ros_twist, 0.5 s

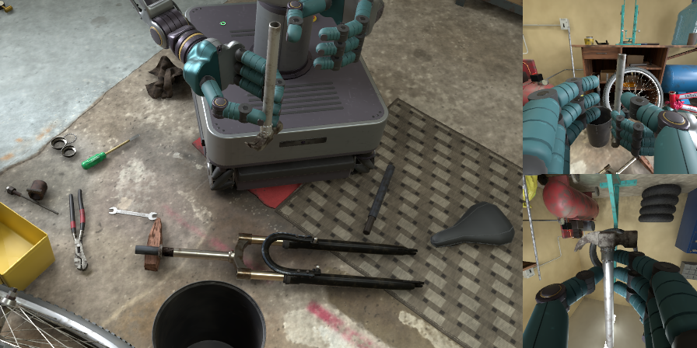R 499 -173 548, 86 51 -3, -51 86 -1, 16, tips 0 -26 231, 37 18 234, 0 18 234, -37 18 234. L 448 -75 688, 71 -71 0, -71 -71 0, 42, tips 0 37 232, 37 -33 234, 0 -33 234, -37 -33 234. Camera 1372 -420 1402, -62 18 -76, 20 98 7

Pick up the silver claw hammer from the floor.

right_twist: {linear: {x: 0.000, y: 0.000, z: 0.000}, angular: {x: 0.00, y: 0.00, z: 0.00}}
right_gripper: {position: 0.002}
right_thumb: {thumb_x: 0.000, thumb_y: 0.000, thumb_z: 0.000}
right_index: {index_x: 0.000, index_y: 0.000, index_z: 0.000}
right_middle: {middle_x: 0.000, middle_y: 0.000, middle_z: 0.000}
right_ring: {ring_x: 0.000, ring_y: 0.000, ring_z: 0.000}
left_twist: {linear: {x: 0.041, y: -0.110, z: -0.002}, angular: {x: 0.03, y: -0.07, z: -0.01}}
left_gripper: {position: 0.039}
left_thumb: {thumb_x: 0.000, thumb_y: -0.004, thumb_z: 0.001}
left_index: {index_x: 0.000, index_y: 0.003, index_z: 0.000}
left_middle: {middle_x: 0.000, middle_y: 0.003, middle_z: 0.000}
left_ring: {ring_x: 0.000, ring_y: 0.003, ring_z: 0.000}
